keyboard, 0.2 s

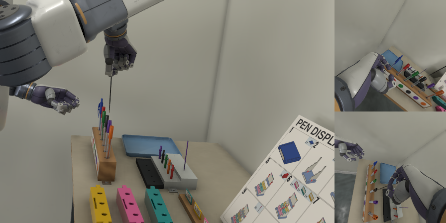R -128 212 1198, -2 100 -1, 26 1 97, 0, tips 18 38 106, 19 51 108, 6 45 63, -10 43 56, -22 42 51. L -254 346 1323, 77 34 -54, -58 0 -82, 7, tips 18 -31 106, 18 -63 108, 6 -44 74, -10 -41 66, -22 -39 60. Camera 1245, 3 23 97, 99 -13 0

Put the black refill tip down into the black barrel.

R> f2 w3 k1 j1
